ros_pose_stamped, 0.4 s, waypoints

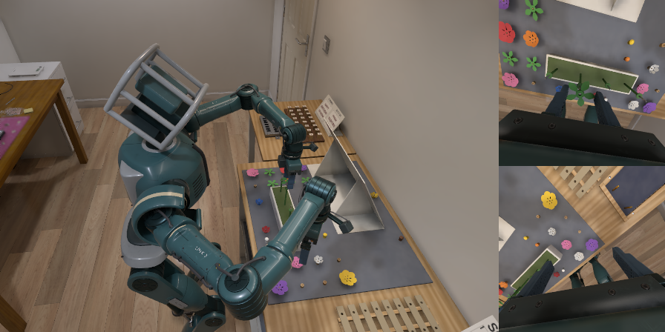R 432 -278 246, 0 0 -100, -50 -87 0, 110. L 455 43 193, 0 0 -100, 0 -100 0, 48. Base. Camera 174 -807 1000, 12 76 -64, 99 -14 2
right_pose: {position: {x: 0.4316, y: -0.2780, z: 0.2461}, orientation: {x: -0.966, y: 0.259, z: 0.003, w: 0.000}}
right_gripper: {position: 0.1100}
left_pose: {position: {x: 0.4552, y: 0.0430, z: 0.1927}, orientation: {x: -1.000, y: 0.000, z: 0.000, w: 0.000}}
left_gripper: {position: 0.0482}
base: {forward: 0.0000, left: 0.0000, turn_left: 0.000}

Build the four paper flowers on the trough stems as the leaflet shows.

right_pose: {position: {x: 0.4315, y: -0.2783, z: 0.2458}, orientation: {x: -0.966, y: 0.259, z: 0.003, w: 0.001}}
left_pose: {position: {x: 0.4549, y: 0.0437, z: 0.1888}, orientation: {x: -1.000, y: 0.000, z: 0.000, w: 0.000}}
left_gripper: {position: 0.0452}
base: {forward: -0.0002, left: 0.0000, turn_left: 0.000}
